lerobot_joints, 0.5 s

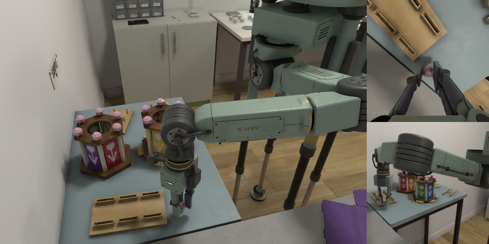R joints -66 106 92 111 76 83 28, 685 85 48, 1 0 -100, -95 -32 -1, 23. Torso joints 618. Base. Camera 958 420 617, -53 -61 -59, -76 66 -1
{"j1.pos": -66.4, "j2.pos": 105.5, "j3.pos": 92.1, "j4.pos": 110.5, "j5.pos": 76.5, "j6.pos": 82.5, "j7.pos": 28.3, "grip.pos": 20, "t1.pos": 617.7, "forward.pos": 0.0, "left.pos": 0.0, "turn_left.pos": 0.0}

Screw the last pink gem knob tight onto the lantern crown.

{"j1.pos": -64.7, "j2.pos": 109.6, "j3.pos": 80.3, "j4.pos": 116.2, "j5.pos": 68.2, "j6.pos": 89.3, "j7.pos": -33.5, "grip.pos": 0, "t1.pos": 617.5, "forward.pos": -0.1, "left.pos": 0.0, "turn_left.pos": 0.0}
